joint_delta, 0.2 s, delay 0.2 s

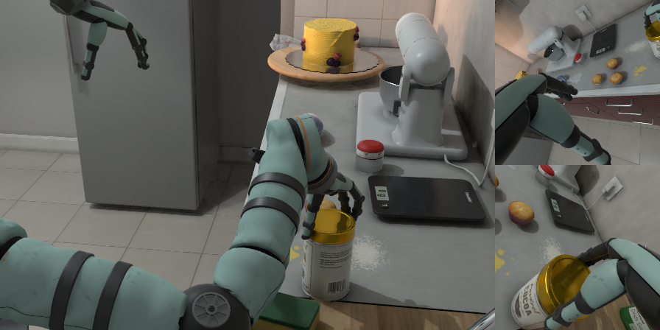R joints 58 60 -27 94 82 -92 63, 611 -295 125, 5 7 -100, 100 -1 5, 81, tips 13 -10 103, 17 84 106, 3 82 106. L joints 139 47 -79 106 133 -108 124, 403 -9 344, 0 0 -100, -100 0 0, 81, tips 13 10 103, 18 -89 104, 3 -90 105. Torso joints 226. Camera -6 -886 636, 55 71 -44, 80 -61 0

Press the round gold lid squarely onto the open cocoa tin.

R507504499501512490504484t501539502i500476502m500489500 L501500500499501499499500
